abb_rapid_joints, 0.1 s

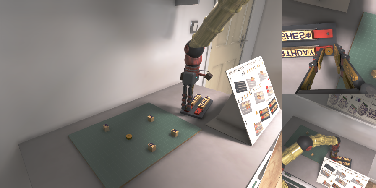R joints 34 42 25 67 0 45 -39, 612 -389 48, 0 0 -100, -9 100 0, 31. Torso joints 244. Base. Camera 307 345 445, 59 -70 -40, -77 -64 -1
MoveAbsJ [33.8,41.8,25.4,67.3,-0.2,45.2,-38.6], vmax, fine, tool0;
g_MoveTo 30.6;
Set_torso [244.3];
Set_base [0.0,0.0,0.0];

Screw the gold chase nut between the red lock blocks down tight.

MoveAbsJ [33.8,41.7,25.5,67.4,-0.2,45.0,-67.6], vmax, fine, tool0;
Set_base [0.2,0.1,0.0];
